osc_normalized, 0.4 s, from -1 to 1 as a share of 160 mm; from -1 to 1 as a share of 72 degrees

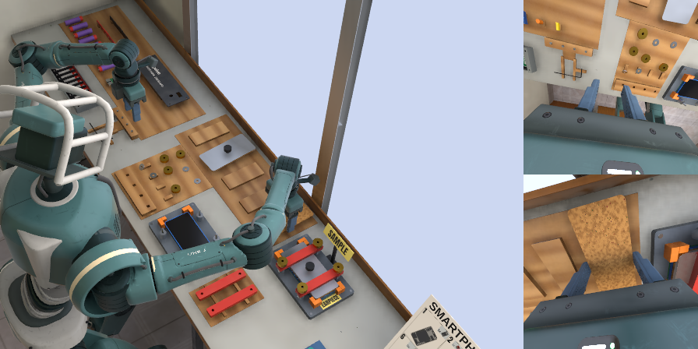R 579 -120 13, 0 0 -100, 2 -100 0, 75. L 350 310 171, 1 -1 -100, 0 -100 1, 40. Base. Camera -154 -991 1545, 39 51 -77, 84 -55 5

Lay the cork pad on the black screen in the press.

[-0.244, 0.076, 0.283, 0.000, -0.001, -0.291, -0.32, 0.000, 0.000, 0.000, 0.000, 0.000, 0.000, 0.27, 0.000, 0.000, 0.000]
